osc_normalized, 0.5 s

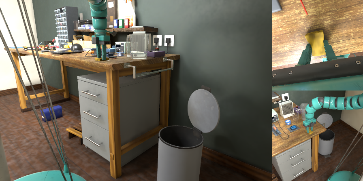R 510 149 767, 0 0 -100, 0 -100 0, 34. Camera -166 -738 892, 71 65 -28, 68 -74 0

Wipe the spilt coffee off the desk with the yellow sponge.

[0.002, -0.356, 0.153, 0.000, 0.000, 0.000, 0.40]
